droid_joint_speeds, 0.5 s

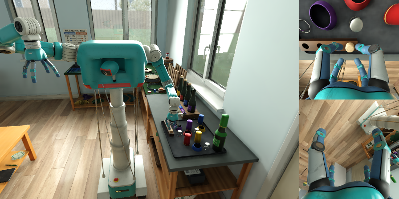R joints 82 81 -52 116 -68 105 148, 367 -317 548, 0 0 -100, 0 100 0, 126, tips 0 -73 123, 72 0 123, 0 72 123, -72 0 123. L joints -22 28 -2 115 -153 91 52, 208 402 77, -2 0 -100, 70 71 -2, 45, tips 0 29 123, 29 0 123, 0 -29 123, -29 0 123. Torso joints 584. Base. Camera 1176 82 793, -89 14 -44, 14 99 2

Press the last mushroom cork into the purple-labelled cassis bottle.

[0.00, 0.00, 0.00, 0.00, 0.00, 0.00, 0.00, 0.00, 0.000, 0.000, 0.000, 0.000, 0.000, 0.000, 0.000, 0.000, 0.000, 0.000, 0.000, 0.000, 0.02, -0.03, -0.04, -0.12, -0.04, -0.10, -0.02, 0.74, 0.000, -0.014, -0.004, -0.020, 0.000, -0.006, 0.000, 0.023, -0.006, 0.022, 0.000, -0.005, 0.000, 0.000, 0.000, 0.000]
